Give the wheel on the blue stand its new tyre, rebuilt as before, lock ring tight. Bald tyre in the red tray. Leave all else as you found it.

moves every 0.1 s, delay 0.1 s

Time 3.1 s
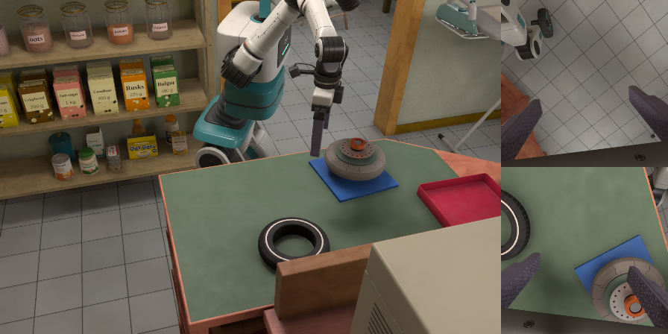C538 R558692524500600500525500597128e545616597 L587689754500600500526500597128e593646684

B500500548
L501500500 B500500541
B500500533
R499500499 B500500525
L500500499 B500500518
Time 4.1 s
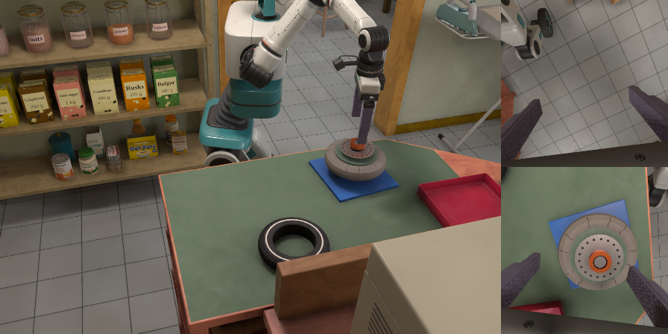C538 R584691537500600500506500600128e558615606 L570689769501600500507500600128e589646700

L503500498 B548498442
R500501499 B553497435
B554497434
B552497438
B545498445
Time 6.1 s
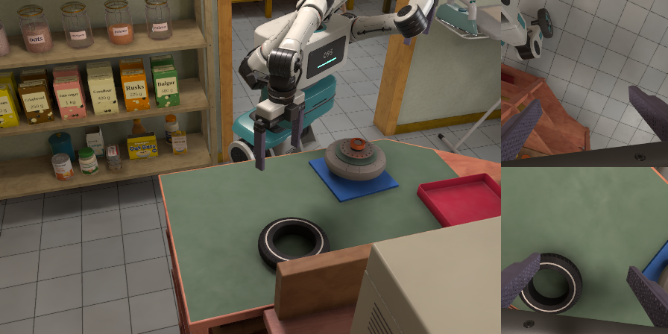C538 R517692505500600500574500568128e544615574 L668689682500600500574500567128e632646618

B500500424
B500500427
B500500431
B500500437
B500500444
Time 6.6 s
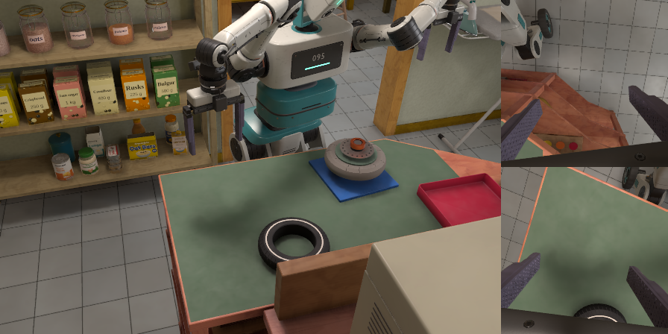C538 R478692519500600500590500544128e523615577 L672688647500600500590500544128e620646595

B500500452
B500500461
R501500500 B500500471
L501500501 B500500482
R502500499 L501501502
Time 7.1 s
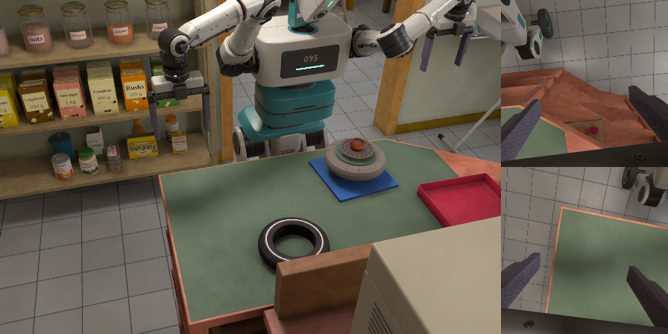C538 R458692531500600500595500530128e513615581 L670688627500600500596500530128e612646585

hold
L500500500
hold
hold
hold
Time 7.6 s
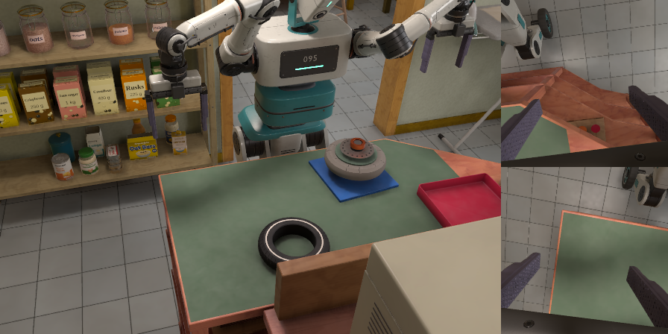C538 R458692531500600500595500530128e514615581 L670689627500600500596500529128e612646585

R489499501502502503460 L502498503504502500460
R477499503505505506460 L504495505508503499460
R467497507508506509460 L507491507513505499460
R460493510509507512500e493510483 L509488510516507499460
R460488513510507514500e495511484 L509486511518507499474
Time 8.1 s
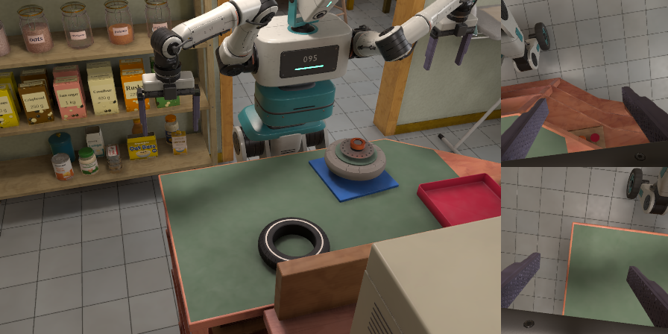C538 R447691533490599509597508523120e511619574 L672686630502599515597495523089e612649584

R464485516512506515460e498513484 L509484510518507499500
R469483517512505515462 L508483509518506499500
R473481517512504515500 L506481508518506500500
R478478518513504514500 L505480507519506500500
R482476519513504514500 L504479506519506500500
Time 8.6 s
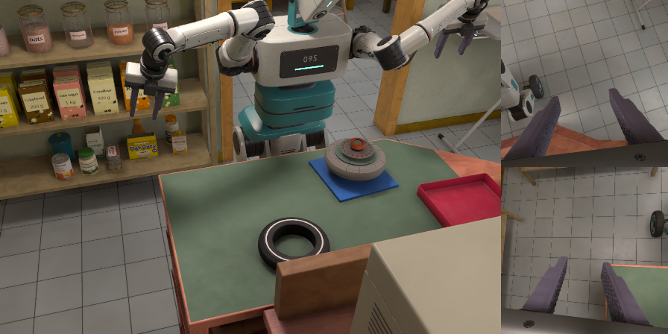C538 R429681542466588532594530517050e511626566 L676676635507588547599489507072e611656582

R485475519513505514500 L503477505518505501500
R489473519514505513500e505512491 L501475505518504502500
R494471518514505513500e505511493 L499474504519504503500
R498470518513505513500 L497473503519503503500
R502468517513506513500 L495471501519502503500e496508498
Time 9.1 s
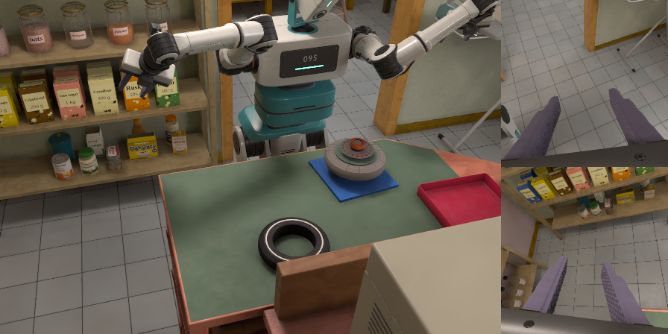C538 R423668551451569554587546519050e514632562 L677664637510569572599491495072e610661580

R505468516514506512500 L492470500519501504500e496509498
R509468516514507512500 L488469498519500504500e501517497
R513467516513508512500 L485468497519499504500e506523497
R518467514513508513500 L481466496518497505500e510526498
R522468514513509512500 L476466494518495506500e514527499
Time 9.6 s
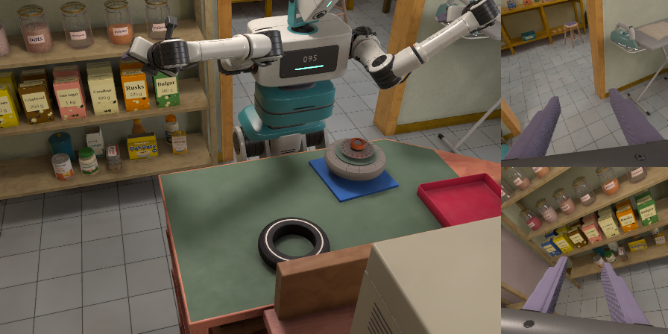C538 R427650560447540574576561522050e518640559 L672647637507540591600500492072e610669579

R526470513512510512500e511514496 L470466492517493506500e513525500
R529471511511510512500e512512497 L464467490516491506500e508519500
R533473510510510512500e511512498 L458469488514489506500e506516501
R537475510510512512500 L452473487512486507500e509518502
R541477509510513512500e509527493 L447478486509485506500e508515501
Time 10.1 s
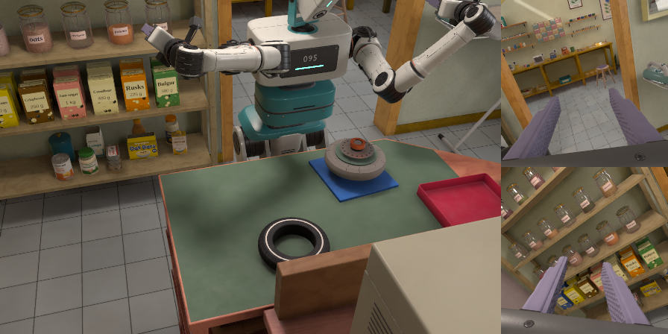C538 R444632568457508590564573524050e526649557 L651627631489508599599513510072e616682579

R544480508508513512500e508539490 L444484485505484505500e508513502
R547485505507513512500e505542490 L442492483502483504500e510512502
R550488505507514512500e502541491 L443499483499483503500e509510502
R552492504506514512500e499542492 L443506484495484502500e510510503
R554497503504515513500e495541493 L444513484492484502500e510509503
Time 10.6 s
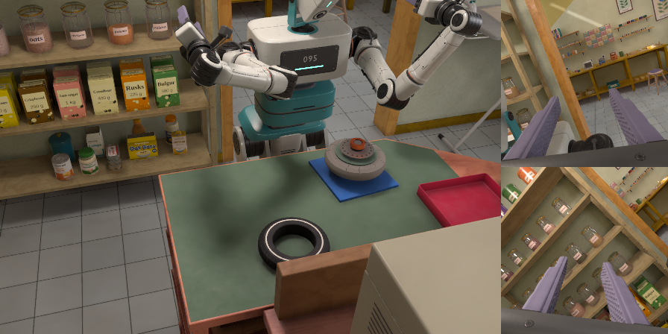C538 R470623571481487597551583521050e528671553 L620622622460501592590520539072e620689580

R555502502503515513500e487545492 L447521483488485501500e514508504
R556506501502516512500e477550491 L450526482486487499500e516507505
R557512500500516512500e467550491 L455531481484488498500e521504506
R556518499498516512500e462544493 L459535481483490498500e530503509
R555523498497516512500e460537496 L466538481482493497500e537500513
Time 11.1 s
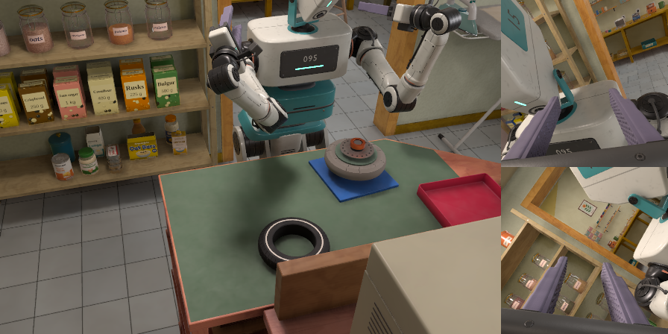C538 R498625572509483598536592513050e520691549 L595633613441519578580530552072e626692582

R553527496496515512500e462529498 L472540481481494496500e536495514
R550531495495515512500e464522499 L478541481481496495500e532491513
R548535494494515512500e467518500 L483541480481498495500e527489512
R544539492492515512500e470513501 L487540479480499494500e523486511
R541542491491514512500e470509501 L490540478481500493500e519486509
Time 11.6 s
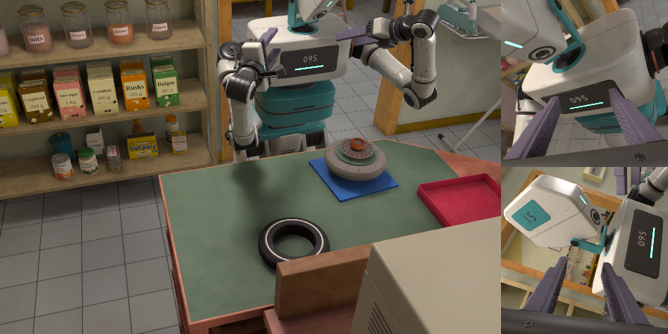C538 R530644569539499592513599496050e498708549 L579658601438551560579543545072e645688590

R537544489490513511500e466505501 L494539477482502493500e516485508
R534546487489513511500e463500500 L498538475482503492500e512485507
R531546484488512511500e462494500 L501536474482504491500e509485505
R527547483487512511500e464490500 L504534472483505491500e507485504
R524547480487511511500e466486500 L506533470484505490500e504485503
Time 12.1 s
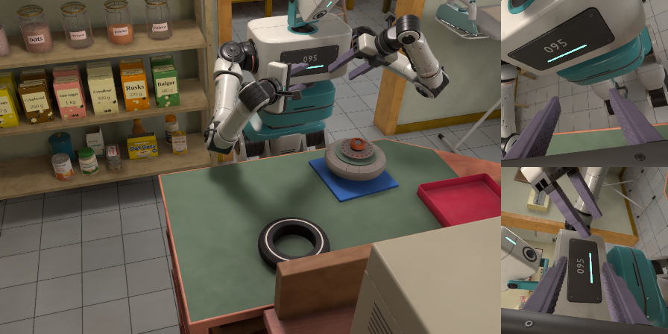C538 R549669563555526579489596476050e480707549 L577679588451577542587542525072e651680593

R521546479487510510500e470484500 L508530469485504490500e503484502
R515538480489509508500e479485500 L508523473487504491500e502484504
R510527484491507506500e489491500 L506516479491503493500e502485503
R505513491495504504500 L503509488495501496500e502492502
R502504496498502501500 Le501497501
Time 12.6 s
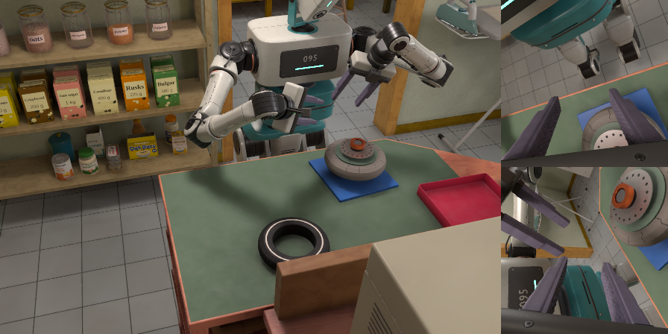C538 R557689554560548564470588462050e471702549 L581691574467590527594532510072e652673593

hold
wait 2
R500499500
hold
R500499500
hold
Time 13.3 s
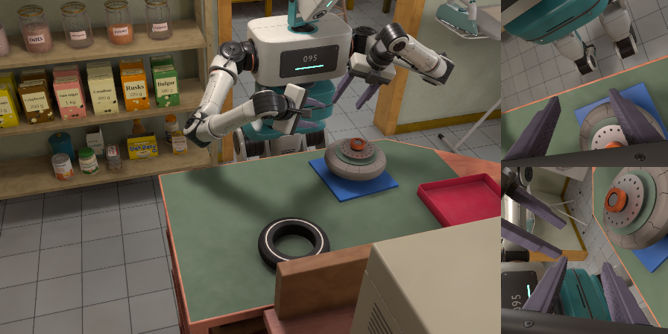C538 R558690553560550562469587461050e471702549 L581692573468591526595531509072e652673594

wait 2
R504511493497502503500 L503506490496501497500e499493500
R509524485493505507500 L507513479493502493500e499486501
R513535476491507509500 L510517468490503489500e496475501
R515540470489509511500 L512518461488503487500e493469501
R516540468490510512500 L513516459488502486500e490469501
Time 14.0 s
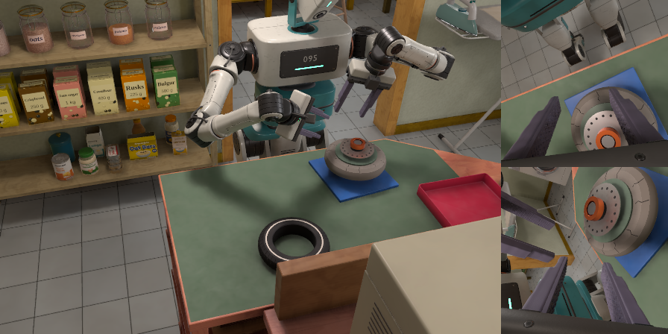C538 R562702545559562552456578455050e473701548 L584698563480597516598520503072e651663594

R517535470493510511500 L512513462489502487500e487471500
R515527476496508509500 L510509468491501489500e488477500
R513519483497506507500 L507505476493500492500e490487498
R507509491498504503500 L504502487e495495499
R502502497
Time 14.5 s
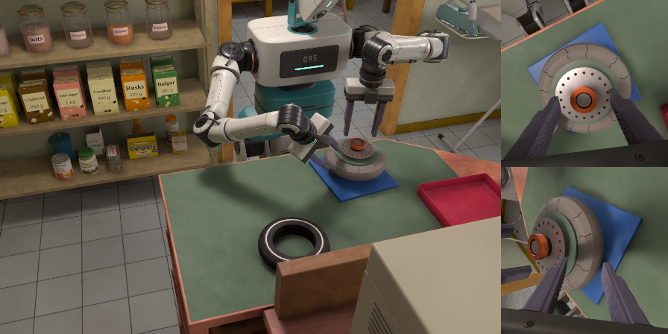C538 R569716533553576538438565456050e479699546 L589703547499600501600501499072e645654593

R500500499500501500500
R500500500
R500502500 L499501500499500500486
R497509500 L498508500
R495516500 L497515500
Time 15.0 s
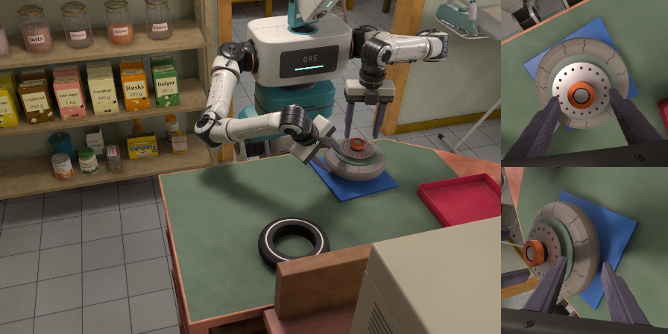C538 R570718532553576536437564456050e479700547 L589704546500600500600500499070e645654593

R496515500 L497518499
R499511500 L497517500501500500472
R500507500 L498510500
R500505500
R500506500 L499505500500500500500
